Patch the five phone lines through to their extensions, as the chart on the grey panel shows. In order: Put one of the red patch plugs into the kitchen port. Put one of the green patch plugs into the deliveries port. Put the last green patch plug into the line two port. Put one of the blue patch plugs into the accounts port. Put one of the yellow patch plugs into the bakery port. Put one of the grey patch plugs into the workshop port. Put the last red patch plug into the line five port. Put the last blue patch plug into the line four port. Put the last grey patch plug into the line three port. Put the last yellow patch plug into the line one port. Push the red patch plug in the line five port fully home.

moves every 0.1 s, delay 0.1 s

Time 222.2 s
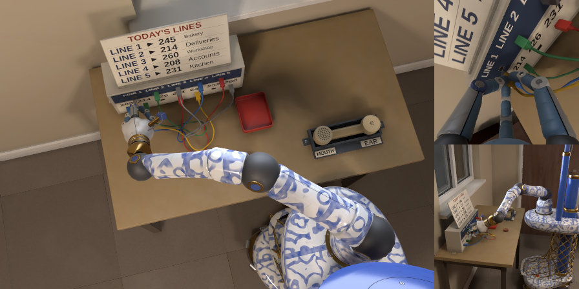C576 R433851368484555582511583446005t500497645i513506646m488506646e518788306

R499499505
R499499505
R499500505
R499500505
R499500505
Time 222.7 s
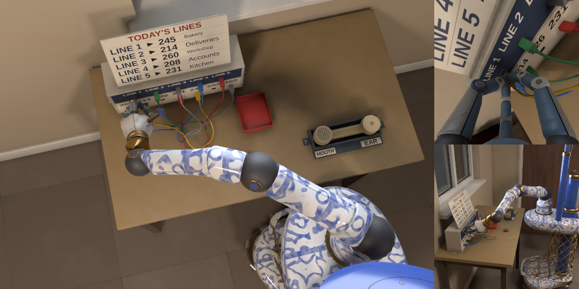C576 R432851370484556582512583446004t500497644i513506646m488506646e518789307

R499500506
R499500506
R499500507
R499500507
R499500507m521488486
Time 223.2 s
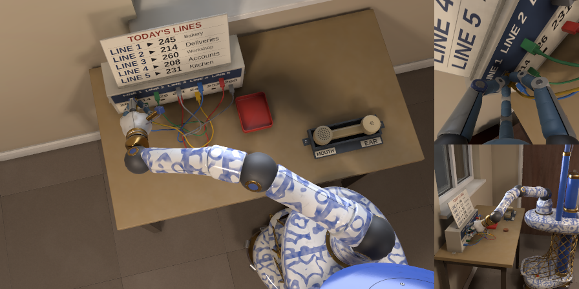C576 R431851372484556582512583445004t500498644i513507646m488506646e518791307

R499501508
R500501501
R501501500
hold
hold
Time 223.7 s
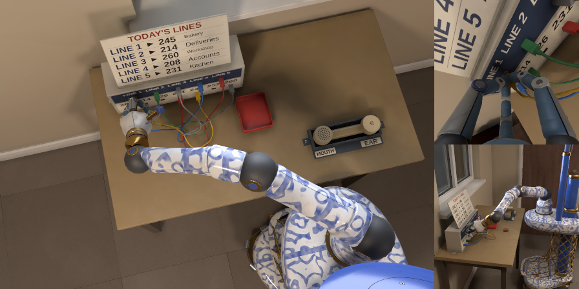C576 R432851372484556582512583446004t500498644i513507646m487506646e518790307

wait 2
R501500503t500514491i474486482m526487482
R500500504t500523482i464480468m536481468
R500500505t500526479i462479463m539480463
R500500506i461478463
R500500507m539480463
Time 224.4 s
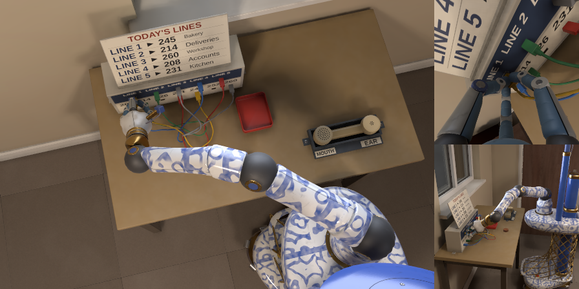C576 R431851372484556582512583446002t500500643i512506645m488506645e518791307

R500500508t500523481
R499501509i461479463m539479462
R499501510
R499502508i463486466m537481465
R501506503t500500502i487503494m519489481
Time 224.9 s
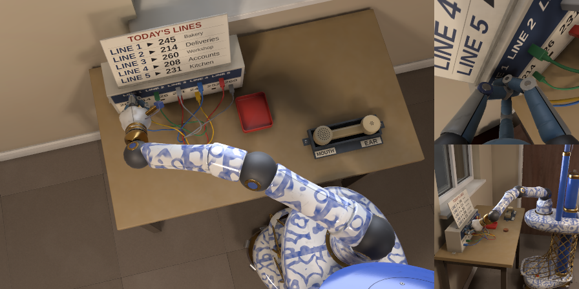C576 R431849376484555582511583446013t500520625i492485627m505498636e518792308

R500506501t500493509i494507502m512492488
R500507501t500489513i497509504m508494492
Rt500488516i493507502m509491493
R500505502t500485518i496509504m505493496
Rt500482519i500511506m501495499
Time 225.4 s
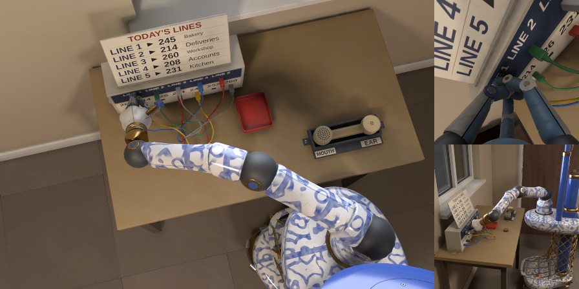C576 R431849375484556581512583445012t500524625i496487635m504502641e518792308

Rt500479519i505514508m496499501
Rt500477520i508516509m493501503
R499501501500500500500
Ri504513506
R500502506t500479515i501507503m500497500
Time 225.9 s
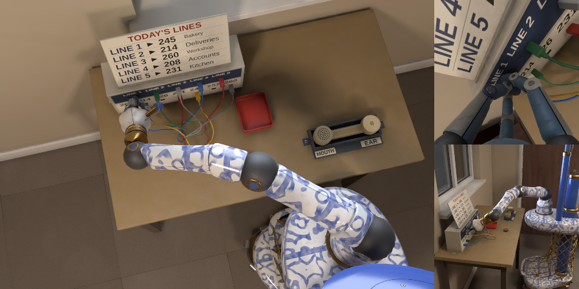C576 R431849374484557581512582445003t500515635i506499644m494504646e518791308

Rt500488510i497503500m504497498
hold
hold
hold
hold
R501502501501500500500t500489507i497502499m505500498
